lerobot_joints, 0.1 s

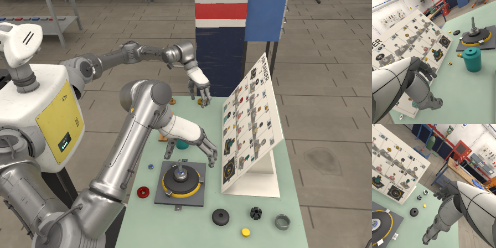R joints 82 58 -40 107 -110 102 -122, 587 -150 316, 0 0 -100, 100 0 0, 104, tips 9 -10 133, 25 112 135, 7 113 135, -11 113 131. L joints 20 72 -9 123 84 -69 4, 556 356 123, -1 -7 -100, -76 64 -4, 59, tips 12 -13 134, 25 -89 136, 7 -89 135, -11 -43 71. Torso joints 716. Base. Camera 676 -686 910, -13 74 -66, 99 13 -4
{"right_j1.pos": 81.6, "right_j2.pos": 57.8, "right_j3.pos": -40.1, "right_j4.pos": 106.8, "right_j5.pos": -110.3, "right_j6.pos": 101.8, "right_j7.pos": -121.7, "right_grip.pos": 100, "right_thumb_x.pos": 8.8, "right_thumb_y.pos": -9.9, "right_thumb_z.pos": 133.1, "right_index_x.pos": 24.9, "right_index_y.pos": 112.2, "right_index_z.pos": 134.9, "right_middle_x.pos": 6.5, "right_middle_y.pos": 112.7, "right_middle_z.pos": 135.4, "right_ring_x.pos": -11.4, "right_ring_y.pos": 113.1, "right_ring_z.pos": 131.4, "left_j1.pos": 20.2, "left_j2.pos": 71.9, "left_j3.pos": -8.6, "left_j4.pos": 123.4, "left_j5.pos": 83.8, "left_j6.pos": -68.7, "left_j7.pos": 3.5, "left_grip.pos": 57, "left_thumb_x.pos": 12.5, "left_thumb_y.pos": -13.3, "left_thumb_z.pos": 133.7, "left_index_x.pos": 25.3, "left_index_y.pos": -88.6, "left_index_z.pos": 135.6, "left_middle_x.pos": 6.8, "left_middle_y.pos": -88.7, "left_middle_z.pos": 135.3, "left_ring_x.pos": -10.9, "left_ring_y.pos": -43.4, "left_ring_z.pos": 71.3, "t1.pos": 716.3, "forward.pos": 0.0, "left.pos": 0.0, "turn_left.pos": 0.0}

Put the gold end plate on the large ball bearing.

{"right_j1.pos": 81.6, "right_j2.pos": 57.7, "right_j3.pos": -40.1, "right_j4.pos": 106.7, "right_j5.pos": -110.3, "right_j6.pos": 101.8, "right_j7.pos": -121.7, "right_grip.pos": 100, "right_thumb_x.pos": 8.8, "right_thumb_y.pos": -9.9, "right_thumb_z.pos": 133.1, "right_index_x.pos": 24.9, "right_index_y.pos": 112.2, "right_index_z.pos": 134.9, "right_middle_x.pos": 6.5, "right_middle_y.pos": 112.7, "right_middle_z.pos": 135.4, "right_ring_x.pos": -11.4, "right_ring_y.pos": 113.0, "right_ring_z.pos": 131.4, "left_j1.pos": 16.2, "left_j2.pos": 74.1, "left_j3.pos": -5.4, "left_j4.pos": 117.7, "left_j5.pos": 87.4, "left_j6.pos": -67.4, "left_j7.pos": -5.6, "left_grip.pos": 57, "left_thumb_x.pos": 12.4, "left_thumb_y.pos": -13.6, "left_thumb_z.pos": 133.7, "left_index_x.pos": 25.3, "left_index_y.pos": -87.6, "left_index_z.pos": 135.6, "left_middle_x.pos": 6.8, "left_middle_y.pos": -88.3, "left_middle_z.pos": 135.3, "left_ring_x.pos": -10.9, "left_ring_y.pos": -43.6, "left_ring_z.pos": 71.8, "t1.pos": 716.2, "forward.pos": 0.0, "left.pos": 0.0, "turn_left.pos": 0.0}
